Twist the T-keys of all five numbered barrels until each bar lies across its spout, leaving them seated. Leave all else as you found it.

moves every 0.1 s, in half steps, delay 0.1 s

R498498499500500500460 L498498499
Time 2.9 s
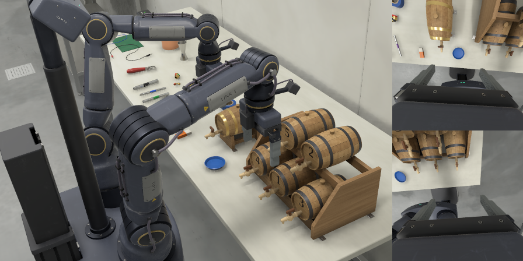C534 R522683489500600500543500410110e459632443 L495697583500600500544500410110e417632586

R512506512500500500460 L495498502
R533516533500500500460 L493500506
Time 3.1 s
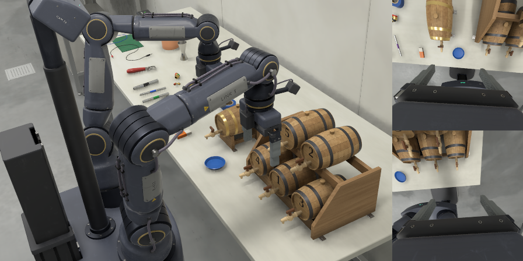C534 R523683489500600500543500410110e459632443 L495697583500600500544500410110e417632586

R550526553 L488500512
R561532562500500500460 L483500516
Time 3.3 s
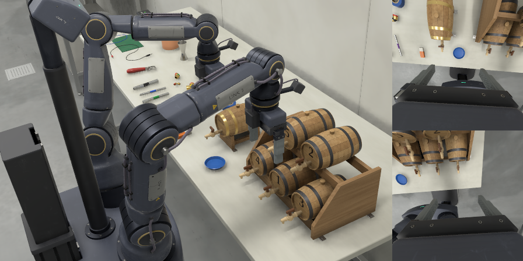C534 R529686495500600500543500410085e468633446 L494697584500600500544500410110e416632587

R564536566501500498460 L476498522
R565540569501500498460 L473498525
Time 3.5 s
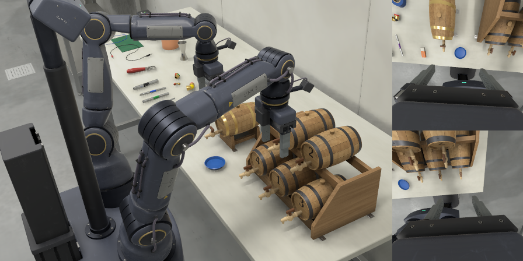C534 R534689500499600500543500410063e472633448 L493697585500600500544500410110e415632587

R560544564501500498470 L474498523
R560552560 L476498522
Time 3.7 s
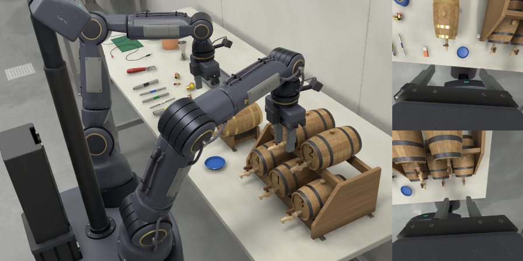C534 R543694509500600500543500410027e486637456 L490697589500600500544500410110e411632587

R551556551 L481500517
R539560539 L486498511
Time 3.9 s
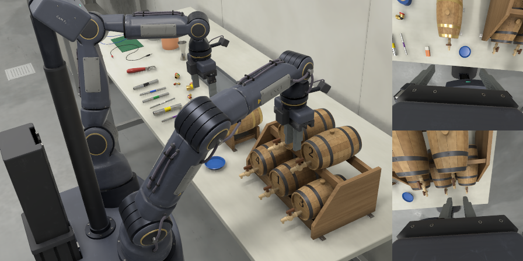C534 R547699514500600500543500410026e489639458 L488697590500600500544500410110e410632587

R524560525 L490498506
R509556509
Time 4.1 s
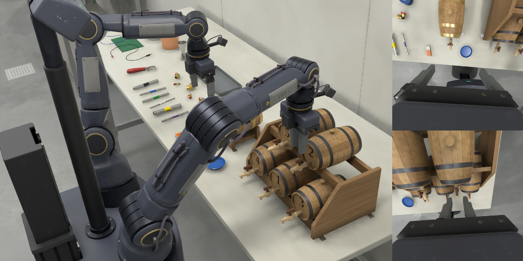C534 R551706518500600500543500410026e495641462 L487697591500600500544500410110e409632588

R500548500
R497536496
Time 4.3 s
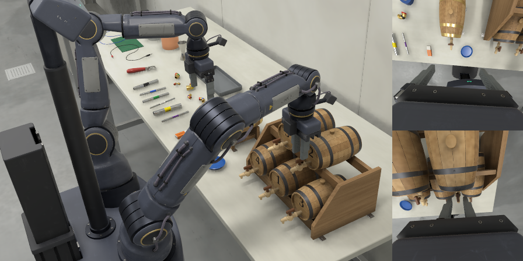C534 R552711518500600500543500410026e497643463 L487697592500600500544500410110e409632588

R496522498
R498508499
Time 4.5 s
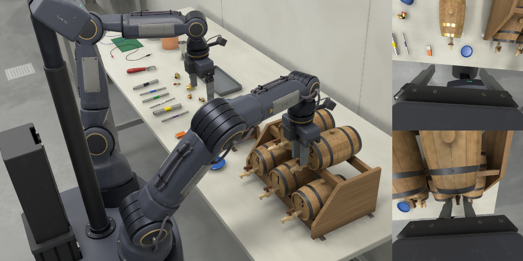C534 R552715518500600500543500410026e497643463 L487697592500600500544500410110e409632588

hold
R498498499500500500474
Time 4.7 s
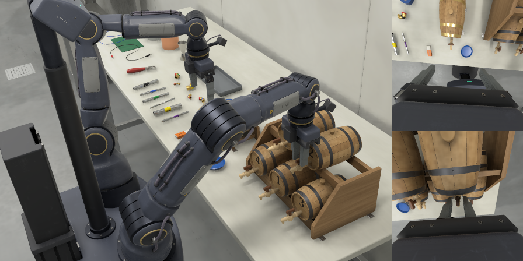C534 R552716518500600500543500410026e497643463 L487697592500600500544500410110e409632588

hold
R497498501
hold
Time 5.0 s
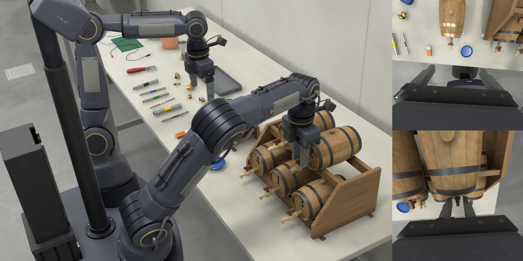C534 R552716518500600500543500410021e497643463 L487697592500600500544500410110e409632588

hold
hold
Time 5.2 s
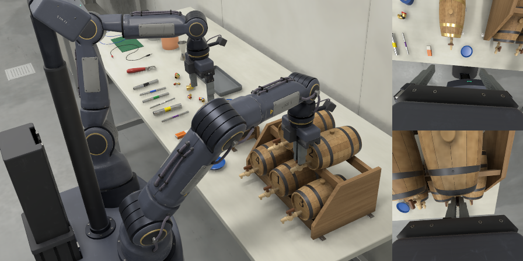C534 R552716518500600500543500410006e497643463 L487697592500600500544500410110e409632588

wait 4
L496498498
R496498498
L496498498
hold
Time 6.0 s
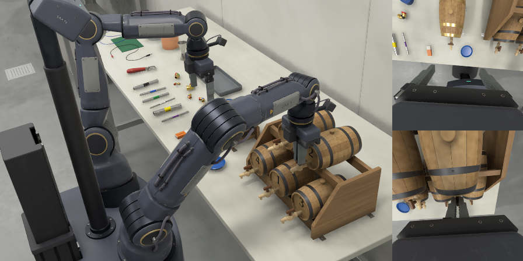C534 R552716518500600500543500410006e497643463 L487697592500600500544500410110e409632588

hold
R496498500500454500500
R496500500500408500500
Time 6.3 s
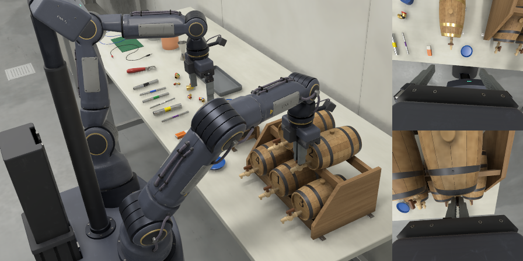C534 R552716518500600500543500410006e497643463 L487697592500600500544500410110e408632588

R496500500500388500500e518516484
R496502500499384502500
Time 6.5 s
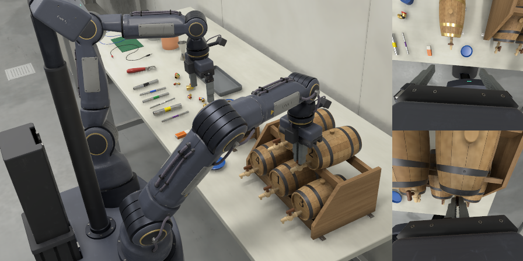C534 R552716518501600500569500427006e498644462 L487697592500600500544500410110e408632588

R496502500499384502500
R496504500500386500500 L497498501
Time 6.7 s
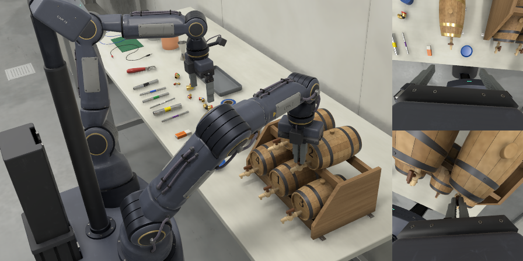C534 R552716518500600500592500462006e500646460 L487697591500600500544500410110e408632588

R496504500500392500500
R496504500500404500512
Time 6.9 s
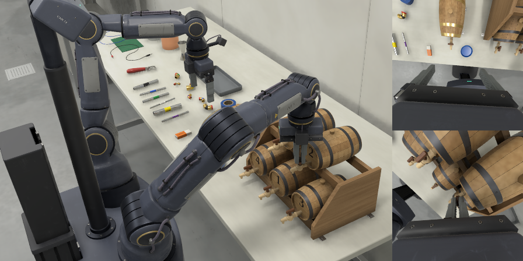C534 R552716518501600500600499501006e501647459 L487697592500600500544500410110e408632588

R496506500499440502500
hold
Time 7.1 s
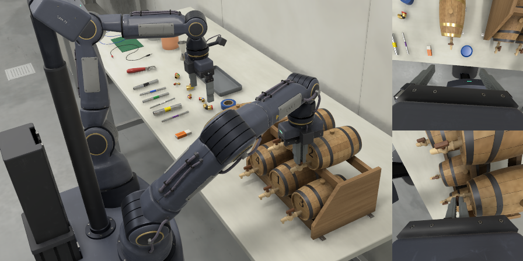C534 R552716518501600500593499536006e502648458 L487697592500600500544500410110e408632588

hold
R498498499
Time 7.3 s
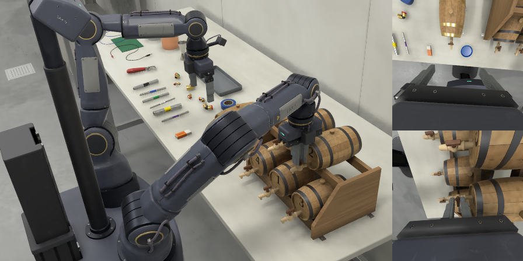C534 R552717518500600500589500545018e503648458 L486697592500600500544500410110e408632588

hold
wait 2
R494476504500518500500
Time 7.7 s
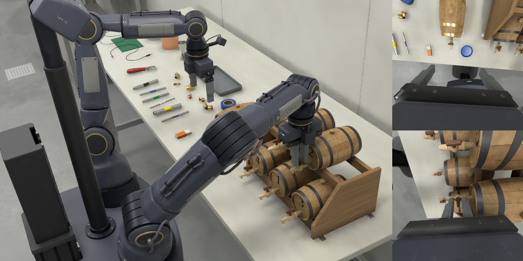C534 R552717518500600500589500545018e503648458 L486697592500600500544500410110e408632588

R488458512501542498500
R473460538501574498500
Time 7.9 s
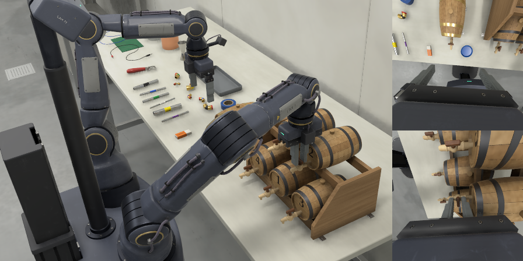C534 R551715519500600500591500540018e502648458 L487697592500600500544500410110e408632588

R459472563502600501500
R452484583499614502500
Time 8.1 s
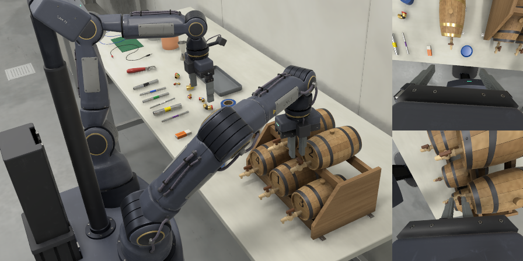C534 R549711522501600500598499517018e500646460 L486697592500600500544500410110e408632588

R453492589499614502500e502498561
R463498582500618500500e502502561
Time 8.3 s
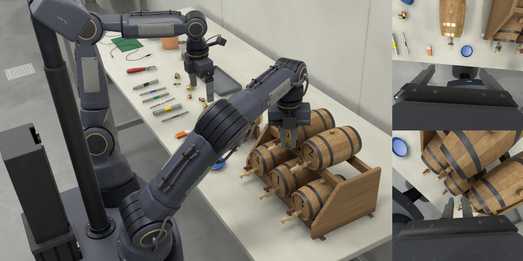C534 R544709530500600500597500477018e499644466 L486697592500600500544500410110e408632588

R476504564500614500500
R489516537500590500500
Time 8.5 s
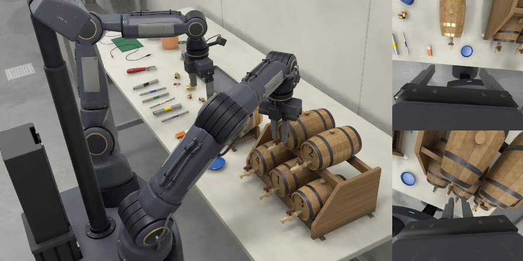C534 R540709539500600500580500439018e500645472 L487697592500600500544500410110e408631588

R496528514500556500500
R498530499503526499500
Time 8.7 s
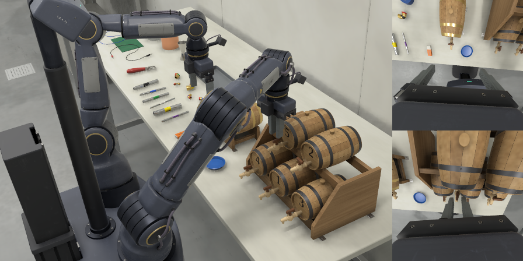C534 R539710544500600499554500416018e499645477 L486697592500600500544500410110e408632588

R499526497503508499482
R499514497
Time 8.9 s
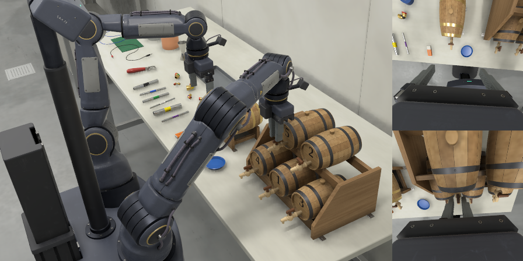C534 R539714544500600500543500410018e499645477 L487697592500600500544500410110e408632588

hold
hold
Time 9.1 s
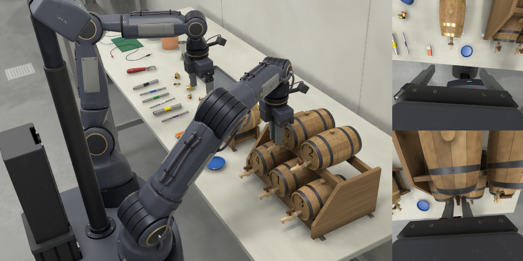C534 R539715544500600500543500410012e500645477 L486697592500600500544500410110e408632588

hold
hold
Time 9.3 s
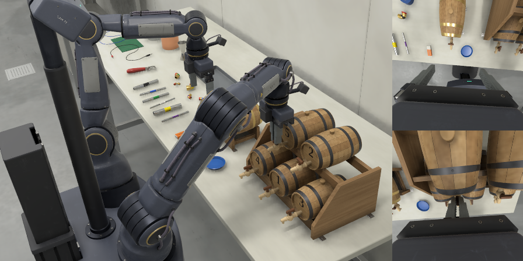C534 R539715544500600500543500410006e500645477 L487697592500600500544500410110e408632588

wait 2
R498500499500454500500
R498500499500408500500
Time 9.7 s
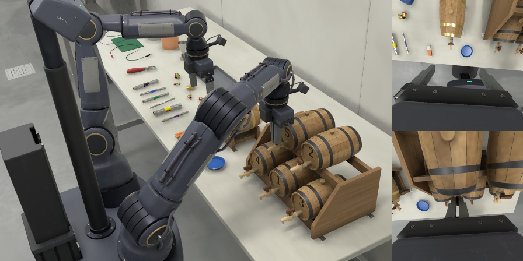C534 R539715544500600500546500411006e499645477 L486697592500600500544500410110e408632588

R497502501500388500500
R497502501500386500500
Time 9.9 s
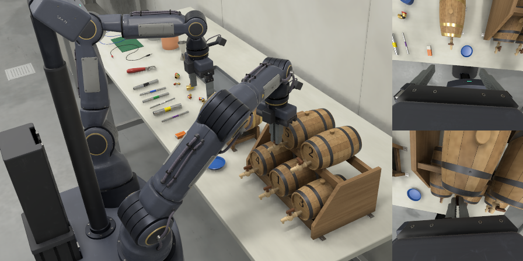C534 R539716544500600500576500435006e501646476 L486697592500600500544500410110e408632588

R497504501500386500500e526520488
R497504501500386500500
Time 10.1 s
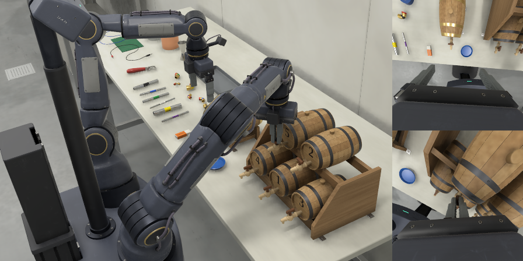C534 R539716544500600500598500481006e504648475 L486697592500600500544500410110e408632588

R497506501500390500500
R497506501500404500512
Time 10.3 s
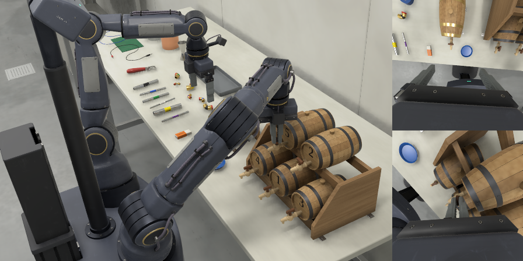C534 R540716544500600500598500521006e506650474 L487697592500600500544500410110e408631588

R496506500500442500500
hold
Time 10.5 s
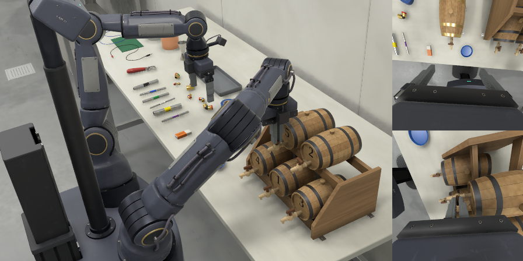C534 R540716544501600500591499542006e506650473 L486697592500600500544500410110e408631588

hold
hold
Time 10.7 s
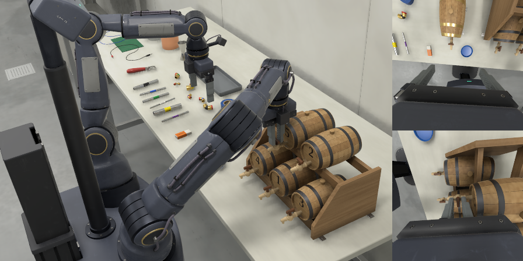C534 R539717544500600500589500545018e507651473 L486697592500600500544500410110e408631588

hold
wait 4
R495478502500510500500
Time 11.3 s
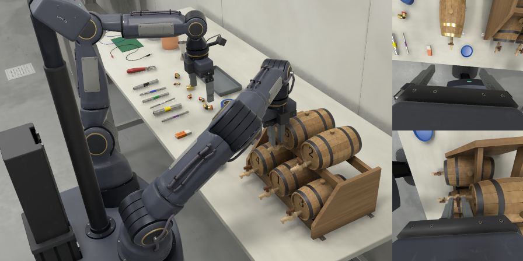C534 R539717544500600500589500545018e507651473 L486697592500600500544500410110e408631588

R487460505502526501500
R455466510502560501500
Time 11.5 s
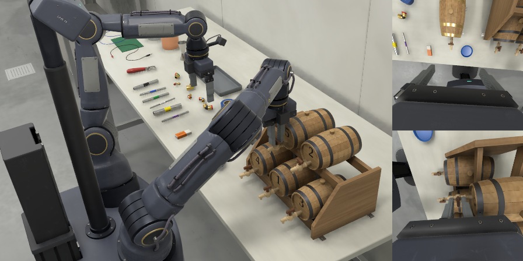C534 R539714545500600500591500541018e505649473 L487697592500600500544500410110e408631588

R423490512500594500500
R405524514499612502500
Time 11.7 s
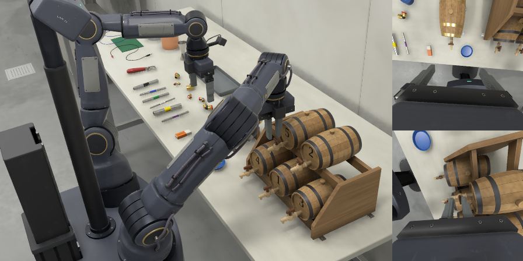C534 R536711545500600501597500524018e504648473 L487697592500600500544500410110e408631588

R405552513499616502500e469478510
R429576509499618502500
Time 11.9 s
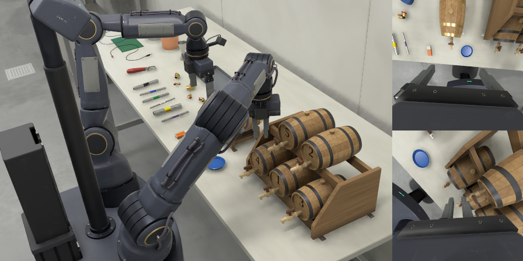C534 R526713547500600501599500485018e499644474 L486697592500600500544500410110e408631588

R462588506500614500500
R487592505500598500500
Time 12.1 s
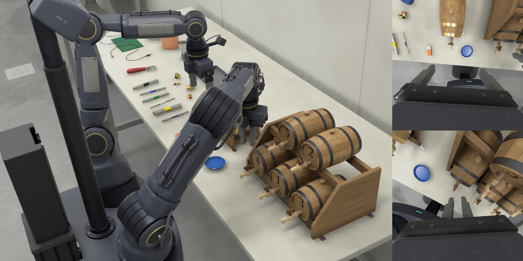C534 R517723548500600500578500437018e496642477 L486697592500600500544500410110e408632588

R503584504502572501500
R507566503502538501500
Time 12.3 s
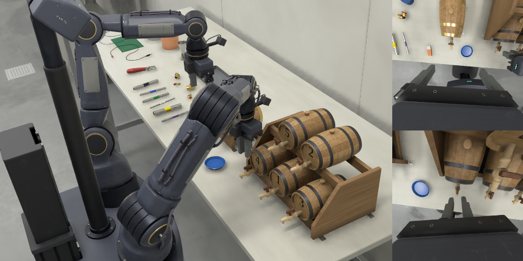C534 R516733549500600500553500415018e497644481 L486697592500600500544500410110e408632588

R505548503
R502526501
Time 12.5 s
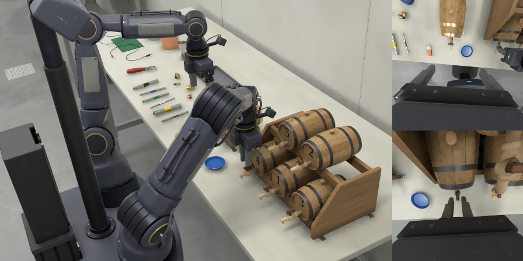C534 R517739549500600500544500410018e498644482 L487697592500600500544500410110e408632588

R501516498500500500482
R499506497
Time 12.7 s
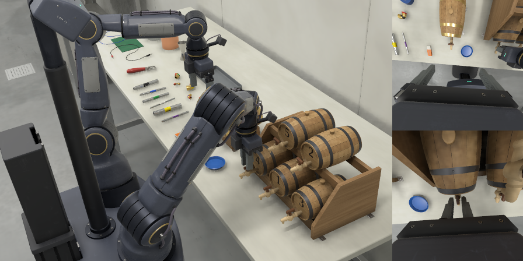C534 R517742550500600500543500410018e499646483 L486697592500600500544500410110e408632588

R498502499
hold
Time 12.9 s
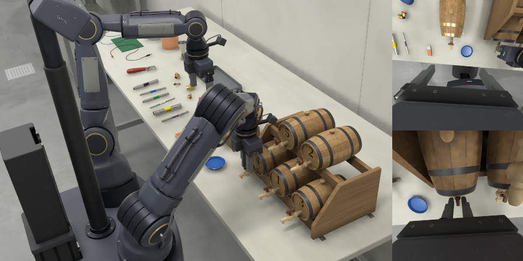C534 R518743550500600500543500410018e499646484 L486697592500600500544500410110e408632588

hold
hold
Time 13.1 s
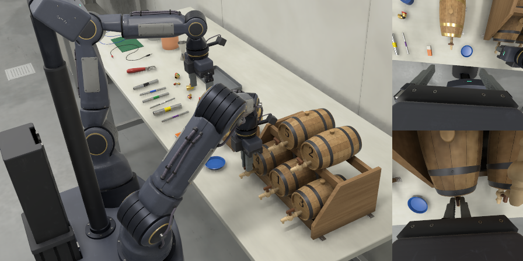C534 R517743550500600500543500410007e499646484 L486697592500600500544500410110e408632588

hold
hold
R498498499501454498500
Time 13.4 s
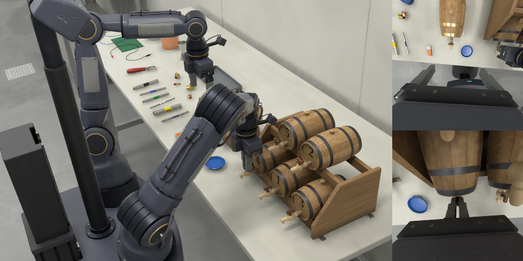C534 R517743550500600500543500410006e499646484 L486697592500600500544500410110e408632588

R498500499501408498500e525518485
R498502499500386500500
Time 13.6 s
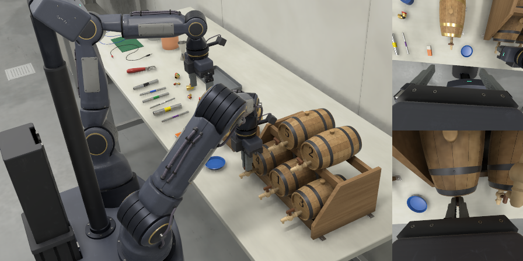C534 R517743550500600500553500415006e500646483 L486697592500600500544500410110e408632588

R498502499500388500500
R498502499502384501500
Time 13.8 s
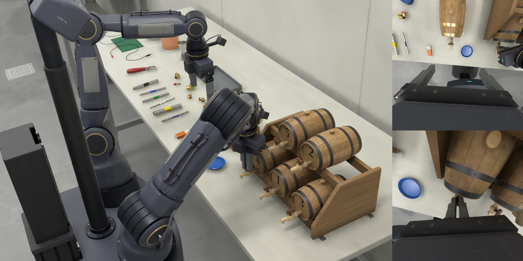C534 R517743550500600500583500444006e503649481 L486697592500600500544500410110e408632588

R498504499502386501500
R498504499500396500500
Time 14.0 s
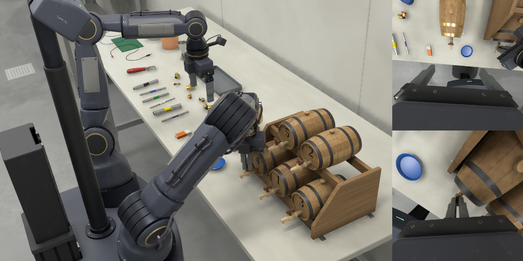C534 R518743550500600500600500493006e507652479 L486697592500600500544500410110e408632588

R498506499500408500512
R498506499500442500500
